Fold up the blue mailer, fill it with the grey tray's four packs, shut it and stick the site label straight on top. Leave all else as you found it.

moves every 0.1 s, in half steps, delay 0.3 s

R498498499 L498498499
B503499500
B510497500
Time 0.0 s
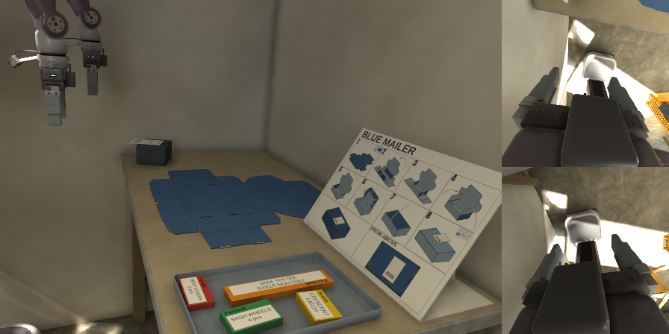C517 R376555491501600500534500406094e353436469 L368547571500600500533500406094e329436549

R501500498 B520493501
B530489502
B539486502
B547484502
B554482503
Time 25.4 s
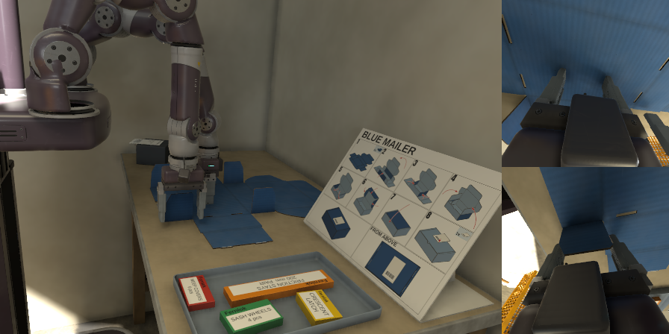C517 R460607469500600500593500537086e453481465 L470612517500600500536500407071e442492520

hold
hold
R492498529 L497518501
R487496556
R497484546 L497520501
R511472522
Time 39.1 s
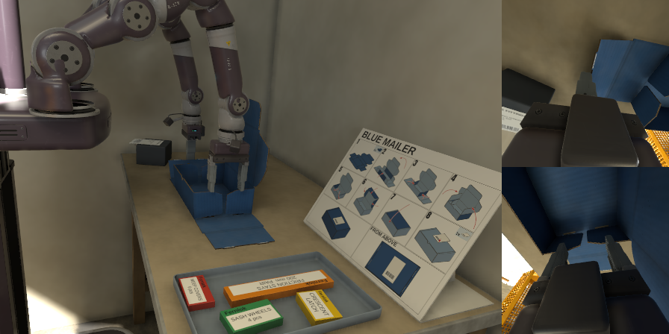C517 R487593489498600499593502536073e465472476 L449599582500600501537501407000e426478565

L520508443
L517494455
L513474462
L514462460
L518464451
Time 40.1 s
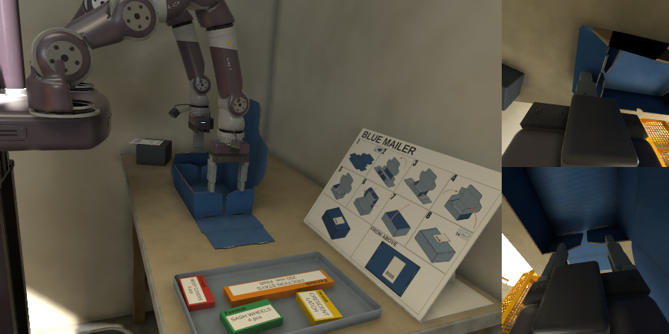C517 R487593489498600499593502536073e464472476 L461588553500600501537501407000e429470545

L506502483500502500540
L501500498500502500530
L500500500498500499500
hold
hold
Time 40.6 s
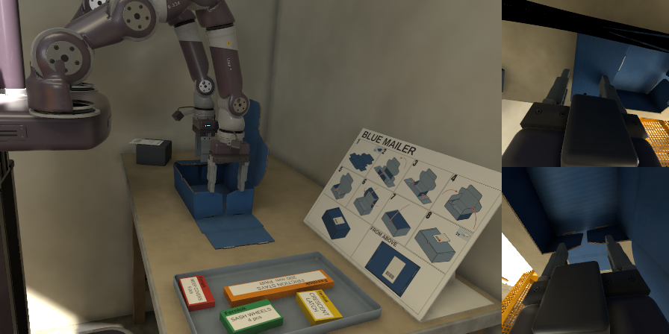C517 R487593489498600499593502536073e464472476 L464589545500600501537501407070e431470539

hold
L501512498
L499522497
L500526496
R496516498 L501522494502500501468
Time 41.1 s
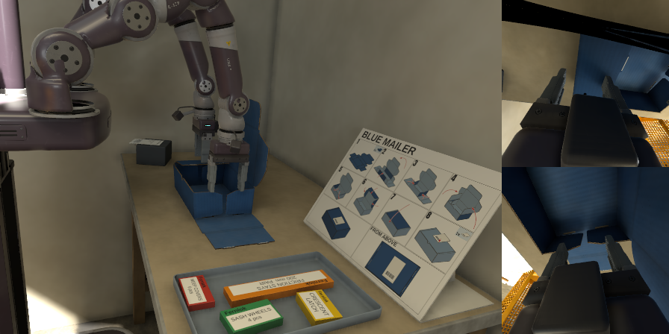C517 R487593489498600499593502536073e464472476 L464591545500600500537500407070e432471539

R499514497 L501512494
R499514497500500500500 L499508497
L498518499
L500534500499500497500
L499542502503500486500
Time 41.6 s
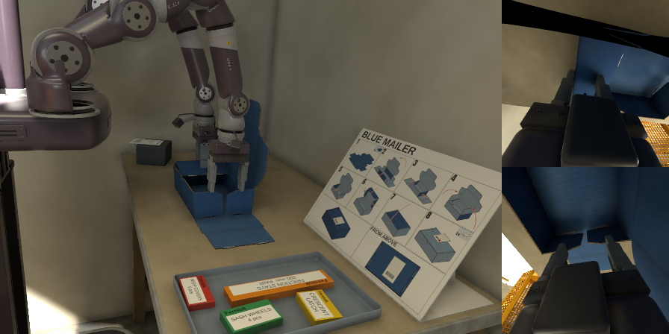C517 R487593489499600499593501536073e464472476 L464595544500600500537500407039e434475539

L499542502506500471500
L496538500506500462500
L496530503507500461500
L497522505507500461500
L497514505508500463497
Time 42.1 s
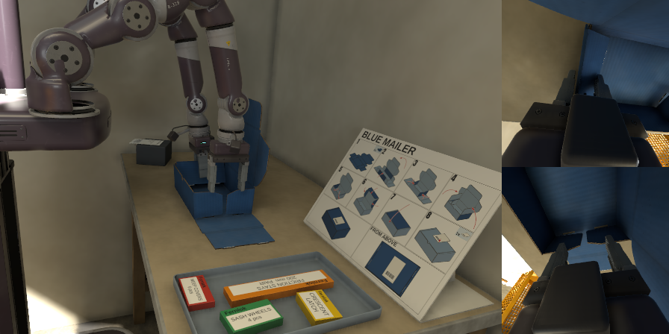C517 R487593489499600500593501536073e464472476 L464605544521598503537495407038e435481539

L496506507511500479500
L493502510514498494492
L493498510514498503500
L493496510511498505490
L493494510507498504500
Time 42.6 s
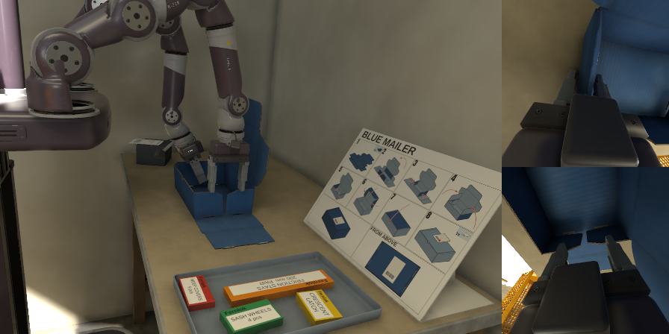C517 R487593489499600500593501536074e464472476 L464608545542590510536494407029e434487538

L496494507504500502490
L495496504502500501490
L496498503502500501492
L496498503502500501492
L497498501502500501492
